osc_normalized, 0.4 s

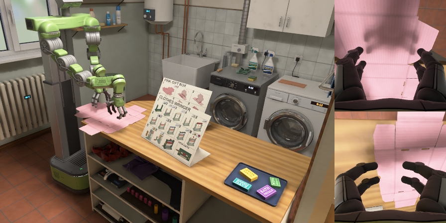R 638 -190 938, -14 1 -99, -98 14 14, 48, tips 18 -32 131, 18 32 131, -18 32 131, -18 -32 131. L 351 -26 907, 0 0 -100, 13 99 0, 121, tips 18 69 147, 18 -69 147, -18 -69 147, -18 68 147. Base. Camera 1712 -1410 1739, -44 79 -43, 86 50 4

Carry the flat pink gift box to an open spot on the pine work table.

[0.031, -0.034, 0.035, 0.012, 0.029, 0.000, 0.23, 0.000, 0.000, 0.000, 0.000, 0.000, 0.000, 0.000, 0.000, 0.000, 0.000, 0.000, 0.000, -0.017, -0.011, -0.119, 0.001, 0.002, -0.014, -1.00, 0.000, 0.025, 0.000, 0.000, -0.024, -0.001, 0.000, -0.021, -0.001, 0.000, 0.029, 0.000, 0.000, 0.000, 0.000]
